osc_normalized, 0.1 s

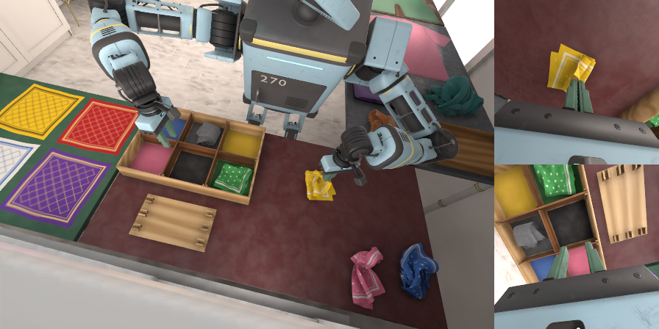R 414 -326 216, 3 19 -98, 100 -6 2, 33. L 354 215 111, 1 0 -100, 39 -92 0, 1. Base. Camera 785 -43 793, -51 -4 -86, -22 97 9

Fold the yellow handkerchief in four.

[-0.008, 0.098, 0.007, 0.076, -0.007, -0.025, 0.41, 0.012, -0.019, 0.080, 0.003, -0.002, 0.076, 1.00, 0.000, 0.000, 0.000]
